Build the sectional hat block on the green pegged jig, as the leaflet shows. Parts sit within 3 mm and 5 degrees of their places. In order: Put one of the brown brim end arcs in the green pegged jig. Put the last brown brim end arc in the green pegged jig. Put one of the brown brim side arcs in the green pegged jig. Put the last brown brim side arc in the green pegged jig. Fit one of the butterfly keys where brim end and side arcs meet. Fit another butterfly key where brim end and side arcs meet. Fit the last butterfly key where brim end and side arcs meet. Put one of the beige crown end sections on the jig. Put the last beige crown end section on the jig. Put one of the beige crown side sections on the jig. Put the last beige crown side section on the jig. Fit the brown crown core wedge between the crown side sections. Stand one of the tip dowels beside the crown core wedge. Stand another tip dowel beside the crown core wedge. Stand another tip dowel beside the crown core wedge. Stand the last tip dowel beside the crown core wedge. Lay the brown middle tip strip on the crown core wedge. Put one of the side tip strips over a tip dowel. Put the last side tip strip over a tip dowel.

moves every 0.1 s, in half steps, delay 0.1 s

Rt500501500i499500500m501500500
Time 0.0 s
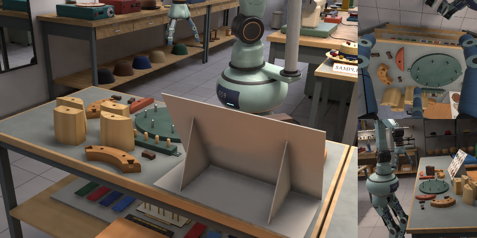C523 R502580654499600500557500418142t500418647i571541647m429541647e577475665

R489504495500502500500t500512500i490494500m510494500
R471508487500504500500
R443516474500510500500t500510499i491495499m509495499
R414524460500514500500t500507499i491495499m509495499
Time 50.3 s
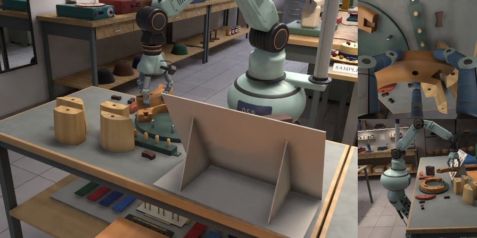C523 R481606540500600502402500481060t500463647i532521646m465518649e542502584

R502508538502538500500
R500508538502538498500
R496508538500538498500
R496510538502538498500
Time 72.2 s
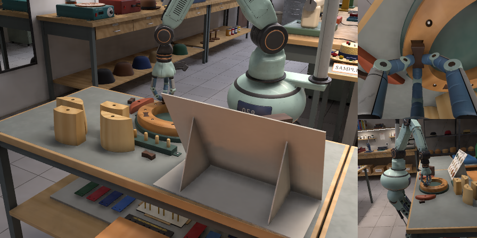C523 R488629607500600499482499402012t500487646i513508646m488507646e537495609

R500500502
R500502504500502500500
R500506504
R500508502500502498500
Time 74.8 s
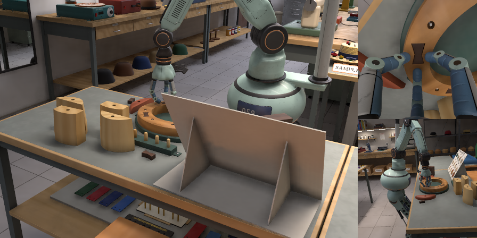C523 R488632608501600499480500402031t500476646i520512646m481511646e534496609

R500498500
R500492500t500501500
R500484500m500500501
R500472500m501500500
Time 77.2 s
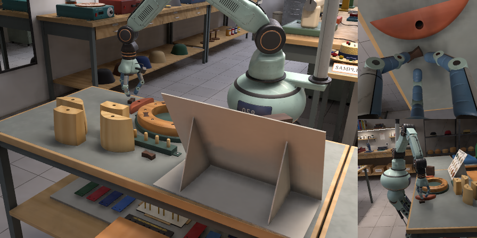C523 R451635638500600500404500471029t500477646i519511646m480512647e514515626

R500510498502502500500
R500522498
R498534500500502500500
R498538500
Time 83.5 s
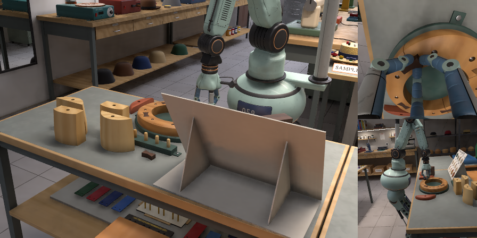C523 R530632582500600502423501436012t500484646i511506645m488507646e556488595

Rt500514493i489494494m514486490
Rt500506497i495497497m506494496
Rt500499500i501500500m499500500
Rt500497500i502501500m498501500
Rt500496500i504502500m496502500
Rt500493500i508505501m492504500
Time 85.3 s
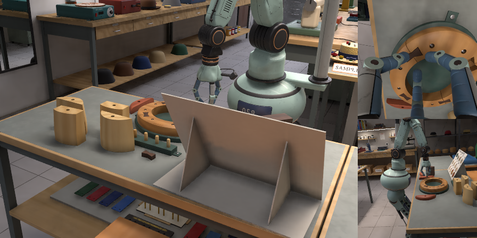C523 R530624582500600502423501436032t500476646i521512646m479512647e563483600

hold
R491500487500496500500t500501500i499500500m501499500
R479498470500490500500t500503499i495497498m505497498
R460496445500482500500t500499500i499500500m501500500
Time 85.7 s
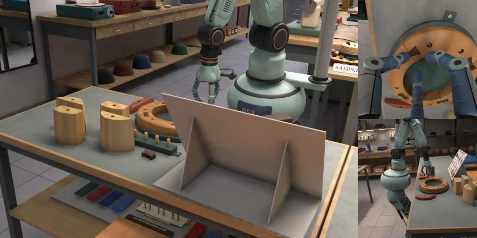C523 R528624579500600502425501434030t500477646i520511646m480511646e562484599

R444494424500474500500t500505498i493496497m508496497
R434496406498470500500t500498501i502501501m499501501
R428496400498468500500t500505499i494497498m506496498
R426498399498466500500t500498502i504502502m496502502
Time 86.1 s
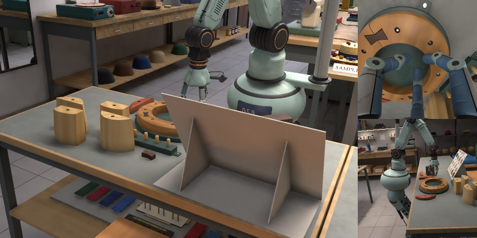C523 R516623563500600502439501421024t500478646i517510645m484510645e557488593

R427500397498466500500t500499501
R427506397498466500500
R426508399496466500500
R428514400496466500500
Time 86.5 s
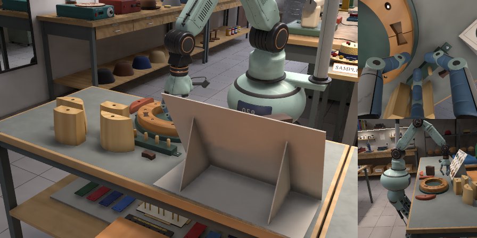C523 R498623538500600502464502407029t500477647i520511647m481511647e545502579

R430520402498468502500
R435534410498470502500
R444542424498474500500
R465542452498484500500
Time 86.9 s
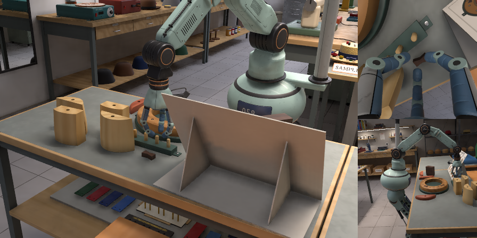C523 R483630519501600501486502401029t500477647i520511647m481511647e536521568

R482538476498492502500
R495522493
hold
hold
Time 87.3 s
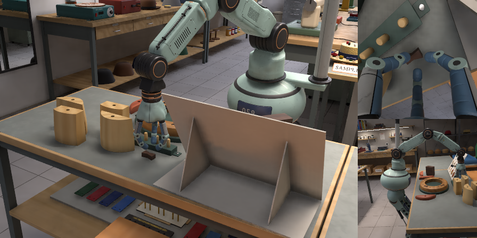C523 R481635515500600501489501401029t500477647i520511647m481511647e534526566

hold
R498508500
R496520500498502500500
R496532500
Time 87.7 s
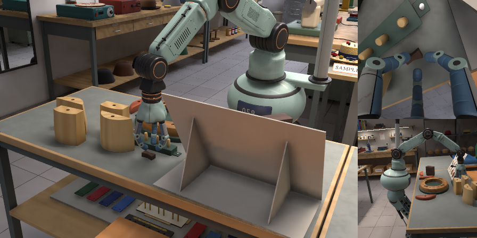C523 R481637515500600500489500401029t500477647i520511647m481511647e533527565

R498536500
R500530500
R500520500
hold
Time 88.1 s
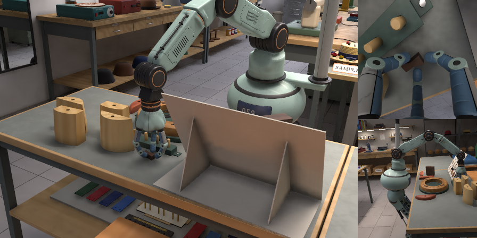C523 R480643515500600500488500401029t500477647i520511647m481511647e532531564

R500502500
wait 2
Rt500505500i496498500m505497500
hold
Rt500505500i495497500
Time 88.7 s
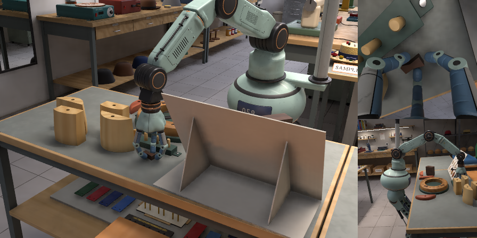C523 R480643515500600500488500401025t500480647i519511647m482510647e532531564

Rt500505500i495497500m505497500
Rt500505500i495497500m505497500
Rt500505500i495497500m505497500
Rt500503498i496498498m505497497
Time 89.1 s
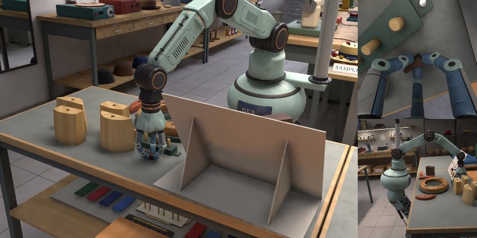C523 R480643515500600500488500401016t500484647i514508647m486508648e532531564

Rt500509495i488493493m512492492
Rt500515492i482489488m519489487
Rt500512494i486492491m515491491
R500494500
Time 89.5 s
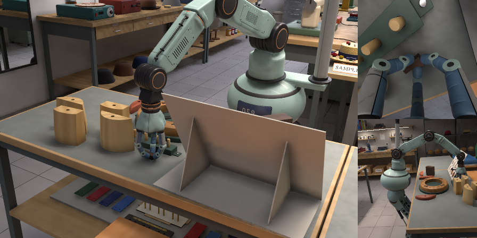C523 R480644515500600500488500401013t500485647i513507646m488507647e532531564

R500482500i487493492
R504464504500496500500
R509446511500492500500
R519438524500484500500
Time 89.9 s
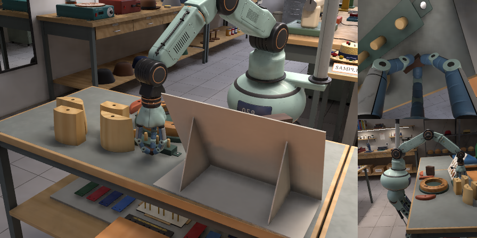C523 R481636516500600499491499400013t500485646i513507646m488508647e534526566

R532444540500472500500
R541454549500464500500
R545466553502462500500t500512494i486492492m515490491
R545478553502462498500t500514493i484491490m517489489
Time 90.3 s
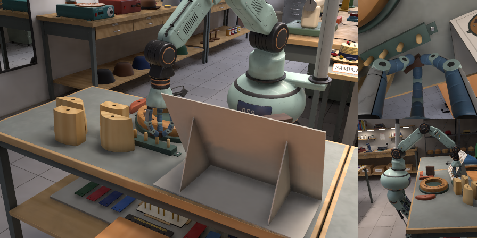C523 R490626526499600499516499401013t500485646i513507646m488507647e540511573

R545486553502462498500t500515492i482490489m518488488
R543492553500462498500t500516491i481490488m519487487
R544496555500460500500
R544498555502462500500t500514493i483490490m517488489
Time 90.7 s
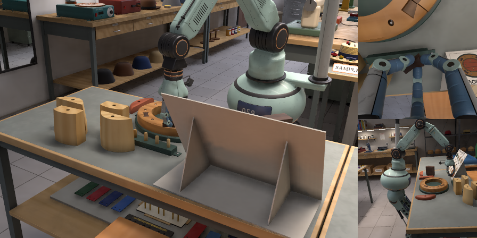C523 R500624538500600499544499410012t500486646i512507646m488507647e546501580

R545502553502462498500t500511495i487492493m514490492
R543508553500462498500t500512494i486492492m515489490
R543512553500462500500t500511495i487493493m514490492
R539514546500468500500m514490491
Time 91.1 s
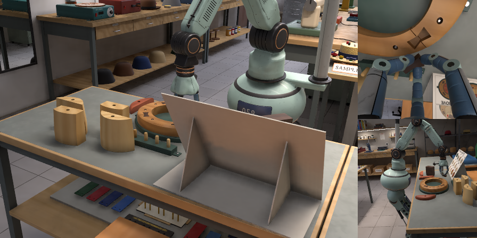C523 R509625550500600499568500426013t500486646i512507646m488507647e551495585

R529518533502476500500
R514516518502486500500
R505508507
hold
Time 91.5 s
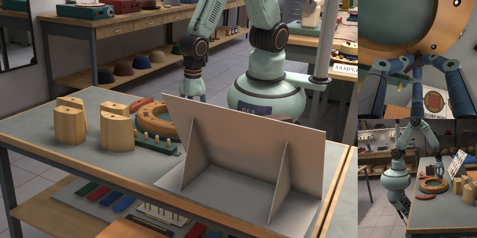C523 R513628555500600500576500435013t500485646i512507646m488507647e551494586

hold
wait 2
R500502502498498500500
R500506504
R500508504498498500500
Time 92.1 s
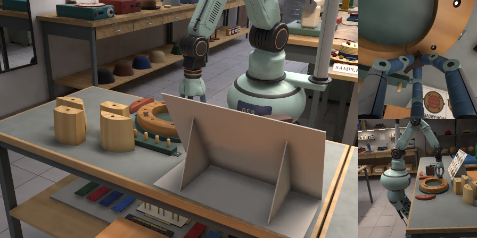C523 R513629555500600499576500436013t500485646i512507646m488507647e551494586

R500510500
R500508500
R500508500
R500506500
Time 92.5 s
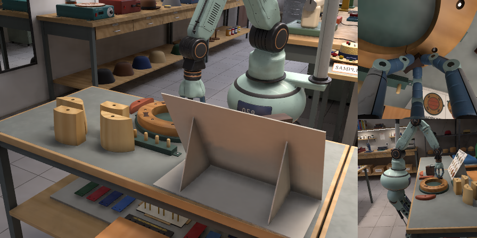C523 R513630555500600499577499436013t500485646i512507646m488507647e550495585

R500506500
R500508500
R500508500
R500500500
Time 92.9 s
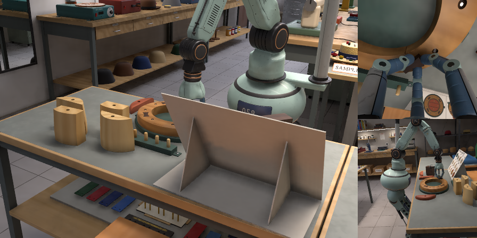C523 R513632555500600499577499436013t500486646i512507646m488507647e550496584

Rt500513493i486491492m515488490
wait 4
Ri487492493m515489491
Rt500506497i494496497m507495496
Rt500499500i501500500m499500500
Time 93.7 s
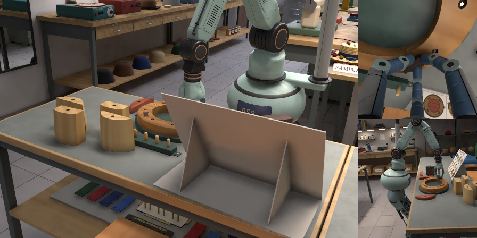C523 R513632555500600499577499436013t500485646i513507646m487507647e550496585

Rt500498500i502501500m498501500
Rt500496500i504502500m496502500
Rt500493500i506503500m494504500
Rt500493500m493504500
Rt500494500m496502500
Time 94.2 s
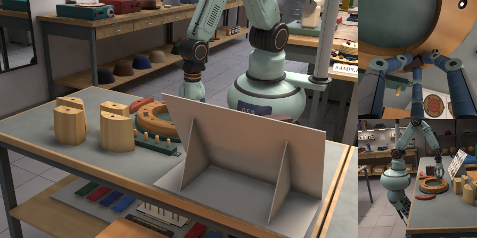C523 R513632555500600499577499436024t500479646i517510646m483510647e550496585

Rt500496500m499501500
Rt500498500
R500498500t500501500i498499499m503498499
R500492500t500508498i490495496m510494496
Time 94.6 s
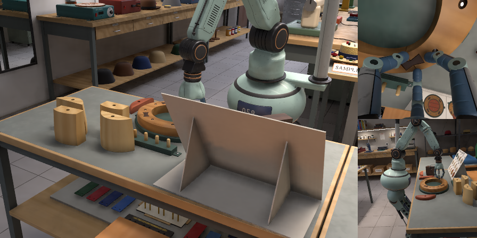C523 R513632555500600499577499436030t500475646i519511646m481511647e550496585

R500482500t500514494i483491491m517490491
R500472502t500515493i483490490m517490490
R500464500t500495503i508505504m492505504
R500470500t500490505
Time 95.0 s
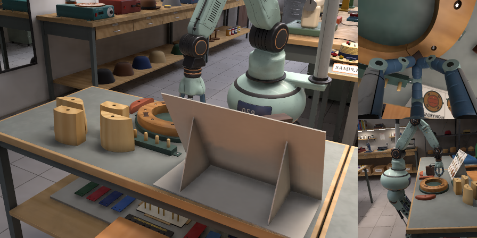C523 R513626555500600499577499436003t500488642i507503640m493503641e553493587

Rm488508506
R500498500i506503502
hold
Rt500499500i502501500m498501500
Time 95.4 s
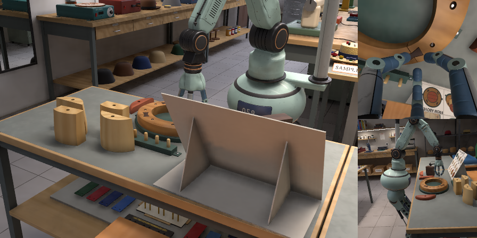C523 R513624555500600499577499436028t500478646i519511647m481511647e553492588

R494494497500508500500t500487500i511507500m488507500
R487484495500522500500t500481500i516509500m484510500
R471478489500544500500m486508500
R455476485502568500500
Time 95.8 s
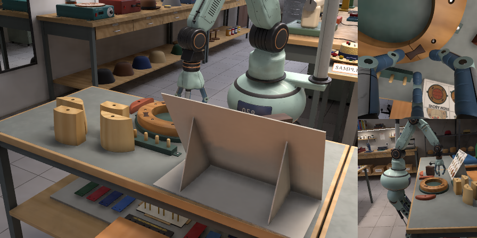C523 R510621554500600499564499423059t500461646i532519647m468519647e553492589

R444476480502586500500
R438478477500594500500
R434480477500598500500
R436484477500598500500
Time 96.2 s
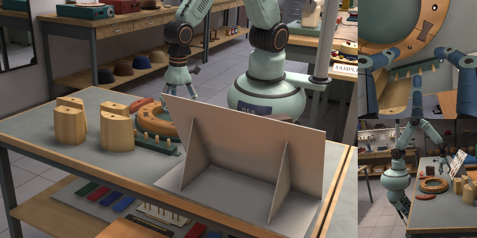C523 R497616549500600500501500400066t500459646i535520647m465520647e548495587

R438484477500598502500
R436484477500600502500
R436486477500598500500
R436488477500598500500
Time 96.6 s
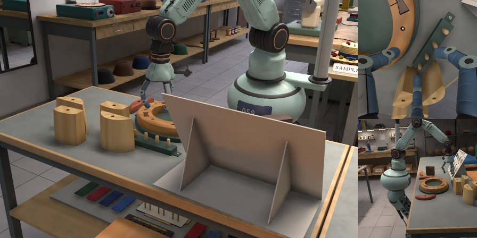C523 R483613544499600500433500426066t500459646i535520647m465520647e542501585

R436488477500598500500
R436490479500598500500
R436490477500600502500
R438490477500598502500
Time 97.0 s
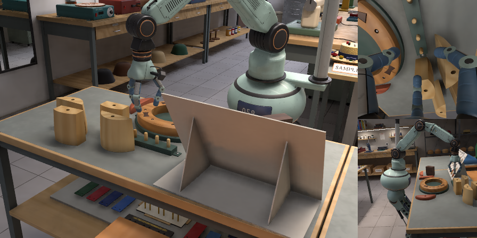C523 R469610539500600501400500491066t500459646i535520647m465520647e534510582

R453494485500572502500
R479498494500534502500
hold
hold
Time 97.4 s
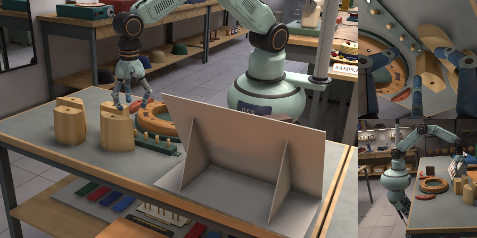C523 R463609537500600501403499525066t500459646i535520647m465520647e530514580

R496500498500504500500
R473498489500540500500
R450496482500578500500
R440498479500590500500
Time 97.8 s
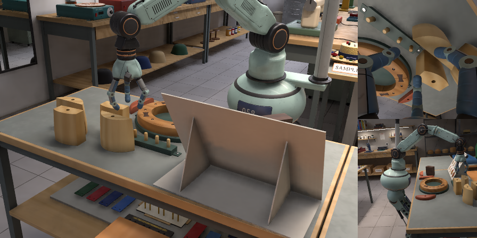C523 R457609535500600501415499552066t500459646i535520647m465520647e526520579

R444502480500584500500
R459506486498566502500
R475508491498544502500
R488504497500520502500
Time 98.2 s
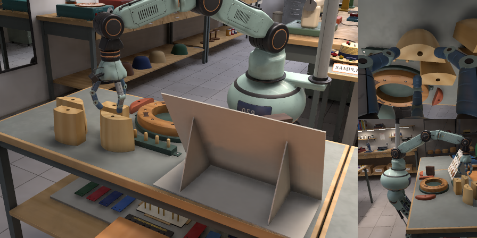C523 R448610532500600500450500586066t500459646i535520647m465520647e520532577

hold
R498500500500500500500
hold
hold
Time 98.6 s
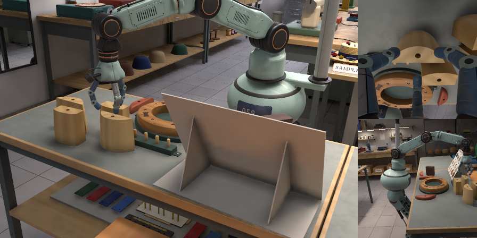C523 R447610532500600500452500588066t500459646i535520647m465520647e520533577

R498514498
R494530495
R494544495500502500500
R496552498
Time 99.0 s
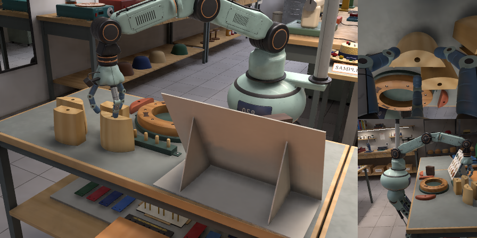C523 R446616531500600500452500588066t500459646i535520647m465520647e518537576

R500542500
R500528500
R500514500
hold
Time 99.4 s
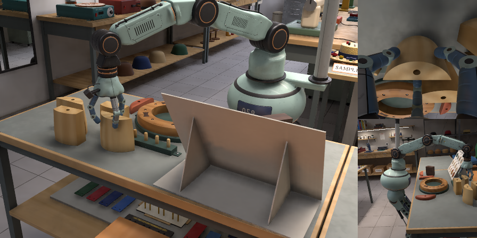C523 R446622531500600500453500588066t500459646i535520647m465520647e518540576

hold
hold
Rt500507500i494497500m513492500
hold
Rt500506500m512493500
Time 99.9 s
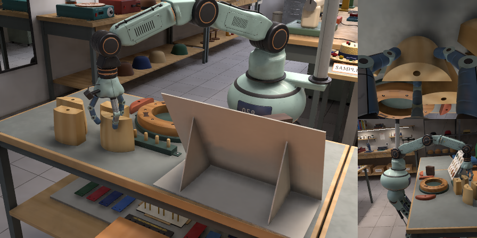C523 R446623531500600500452500588054t500464646i532518647m472516647e518540576

Rm513493498
Rt500504500i497498500m515492497
Rt500506500i495498500
Rt500508500i492498499
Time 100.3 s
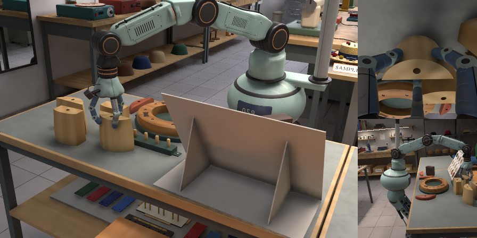C523 R446622531500600500453500588051t500464647i533517647m476515648e518540576

Rt500510499i489499498
Rt500511498i487499497
Rt500511496i485498496
hold
